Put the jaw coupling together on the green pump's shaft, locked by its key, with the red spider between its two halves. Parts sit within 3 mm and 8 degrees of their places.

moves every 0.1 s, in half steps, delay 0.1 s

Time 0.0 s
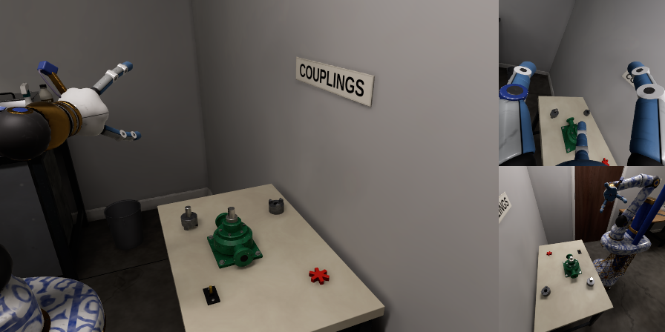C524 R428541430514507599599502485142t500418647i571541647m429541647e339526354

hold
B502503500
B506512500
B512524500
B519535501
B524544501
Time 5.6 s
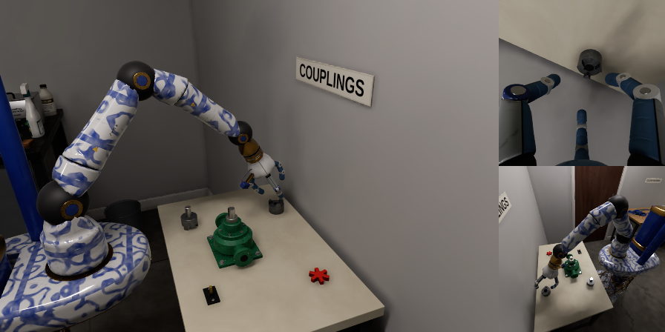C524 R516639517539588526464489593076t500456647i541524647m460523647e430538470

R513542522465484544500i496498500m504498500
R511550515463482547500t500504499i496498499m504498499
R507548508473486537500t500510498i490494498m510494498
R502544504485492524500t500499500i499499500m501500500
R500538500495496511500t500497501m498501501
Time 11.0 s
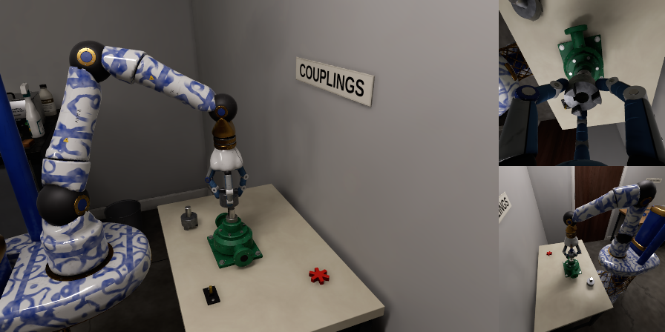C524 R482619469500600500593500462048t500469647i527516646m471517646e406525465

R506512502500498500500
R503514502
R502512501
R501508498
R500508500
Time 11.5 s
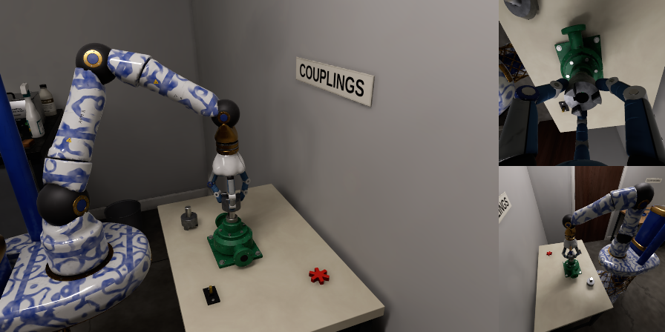C524 R483623469500600500593500463048t500469647i527516646m471517646e408527467

R500508500
R500512500
R500518500
R500520500
R500518500
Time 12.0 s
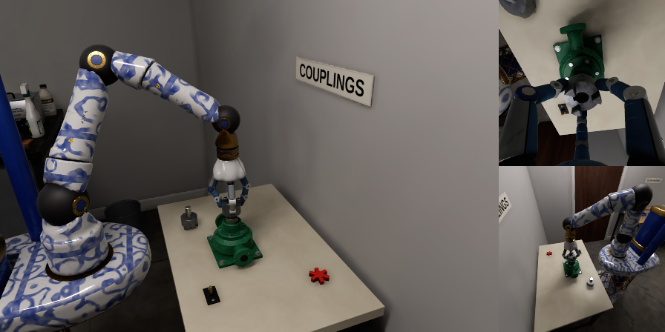C524 R483627469500600500593500463048t500469647i527516646m471517646e410528468

R500514500
R500508500
hold
hold
hold
R500500500t500507498i492495497m509495497
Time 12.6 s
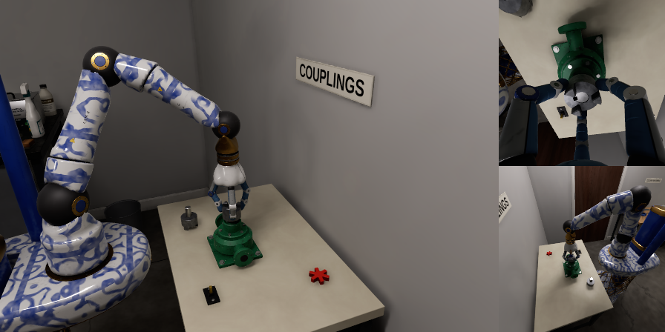C524 R483630469500600500593500463048t500469647i527516646m471517646e411529469

Rt500499500i499500500m501500500
Ri501500500m499500500
Rt500499500i501501500m499501500
Rt500498500i502501500m499501500
Rt500497500i502501500m498501500
Rt500494500i505502500m496502500
hold
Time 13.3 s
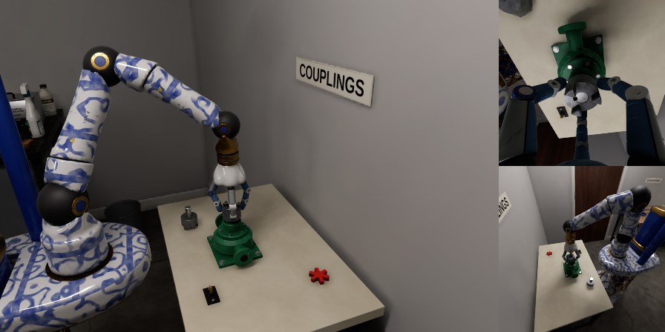C524 R483630469500600500593500463056t500464647i530518646m468519647e411529469

Rm498501500
hold
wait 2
R500494500
R500484500
R500470500
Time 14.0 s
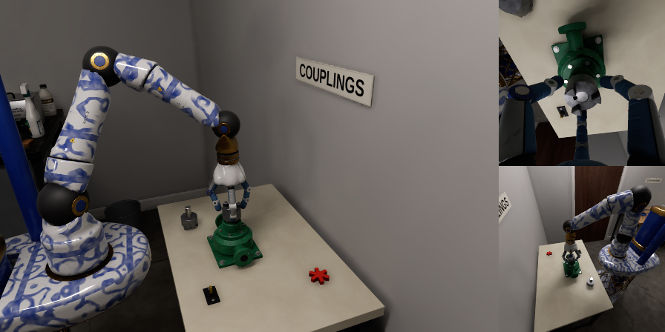C524 R483630469500600500593500463063t500460647i534520646m466520647e411528469

R500460497
R496452485500496500500
R490454466498492499500e476478468
R479472435498478496500e469470448
R470494406497464490500e466464421
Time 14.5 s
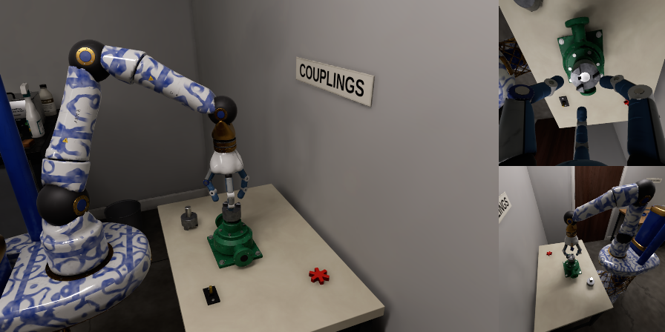C524 R481619464501600500595499468063t500460647i534520646m466520647e407524463

R465516392495454489500
R463532388494450488500
R463548391491448488500
R465560395491448488500
R471568411490454490500
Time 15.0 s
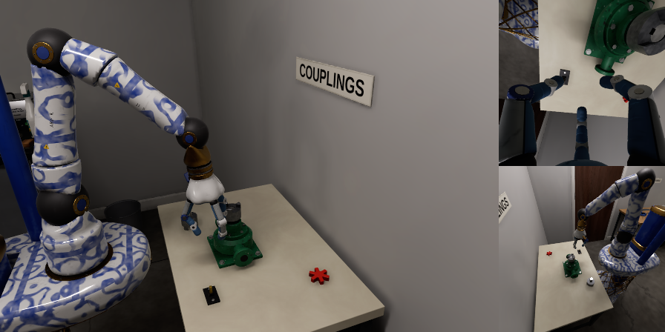C524 R474624438512599499599488506063t500460647i534520646m466520647e399517440

R477570426492462491500
R485558449494476495500
R491540468497490498500
R495520486
hold
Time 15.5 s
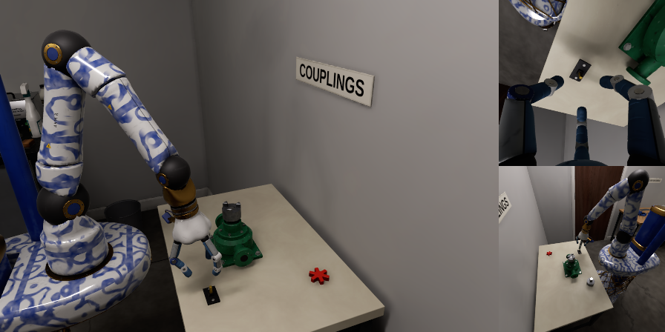C524 R469640421518598498592483534063t500460647i534520646m466520647e405518440

R500502500
hold
hold
R503500500t500503500i498499500m503499500
R506504499499500502500t500509500i493496500m507496500
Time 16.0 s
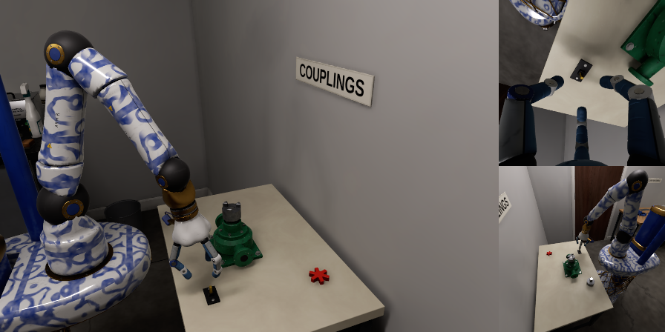C524 R469641420519598498592483534063t500460647i534520646m466520647e406518441

R508510499499500504500t500513500i490494500m510494500
R510514500500500507500t500513500i490494500m510494500
R511518498502500511500t500513500i490494500m511494500
R510522500503500512500t500506500i490494500m511494500
R508524499502500511500t500506500i496498500m505497500
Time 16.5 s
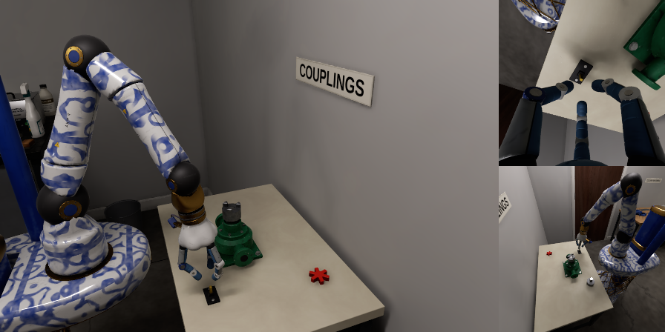C524 R470644420513599498593488534034t500477647i523513647m478513647e414521445

R506526499501500513500i495497500m504497500
R503526500501502513500t500504498i496498498m504497498
R503524500502502511500t500508496i490494495m511494495
R503522500502500507500t500501500i499499500m501500500
R500520500502500504500t500498502
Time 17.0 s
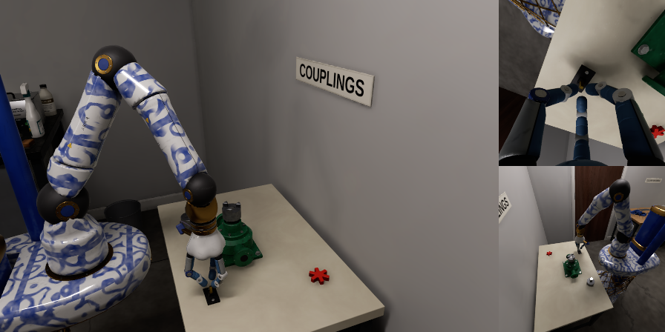C524 R472652420501600499594499533010t500487644i511507644m489506644e425527449

R500514500t500496502
R500508500
hold
R500502500
hold
